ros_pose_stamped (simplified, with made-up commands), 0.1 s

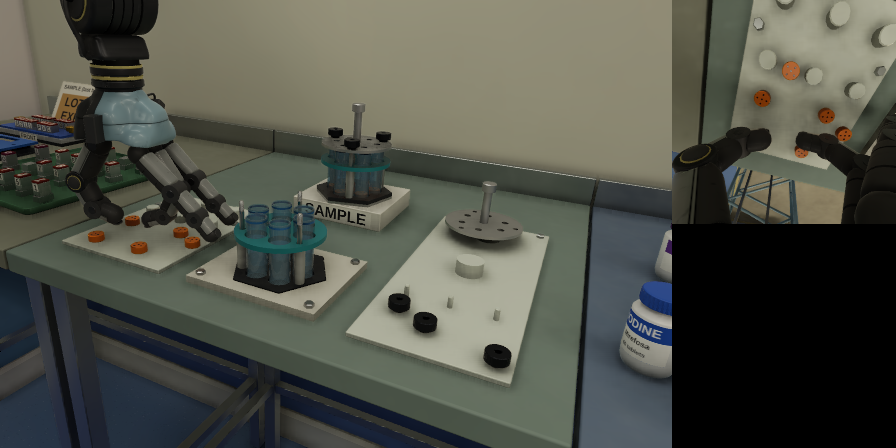R 448 -69 29, -1 0 -100, 3 -100 0, 29, tips 0 -27 159, 30 124 158, 0 24 160, -30 125 157. Camera -119 -462 295, 91 18 -37, 21 -98 4
pose: {position: {x: 0.4475, y: -0.0695, z: 0.0293}, orientation: {x: -1.000, y: -0.013, z: 0.004, w: 0.001}}
gripper: {position: 0.0286}
thumb: {thumb_x: 0.0000, thumb_y: -0.0275, thumb_z: 0.1586}
index: {index_x: 0.0303, index_y: 0.1239, index_z: 0.1578}
middle: {middle_x: 0.0000, middle_y: 0.0244, middle_z: 0.1597}
ring: {ring_x: -0.0303, ring_y: 0.1246, ring_z: 0.1570}

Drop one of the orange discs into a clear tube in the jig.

pose: {position: {x: 0.4482, y: -0.0691, z: 0.0294}, orientation: {x: -1.000, y: -0.013, z: 0.003, w: 0.001}}
gripper: {position: 0.0278}
thumb: {thumb_x: 0.0000, thumb_y: -0.0267, thumb_z: 0.1584}
index: {index_x: 0.0303, index_y: 0.1243, index_z: 0.1572}
middle: {middle_x: 0.0000, middle_y: 0.0250, middle_z: 0.1597}
ring: {ring_x: -0.0303, ring_y: 0.1244, ring_z: 0.1572}
